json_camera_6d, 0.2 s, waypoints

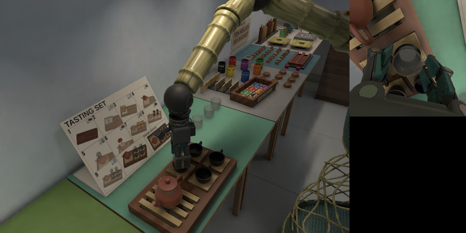R 20 138 887, 4 83 56, -17 -55 82, 66. Camera 1460, -4 -83 -56
{"arm": {"position": [0.020, 0.138, 0.887], "rotation": [-0.984, 0.130, -0.120, -0.172, -0.547, 0.820], "gripper": 0.066}}

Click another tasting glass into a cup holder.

{"arm": {"position": [0.020, 0.125, 0.879], "rotation": [-0.984, 0.129, -0.120, -0.172, -0.547, 0.819], "gripper": 0.066}}
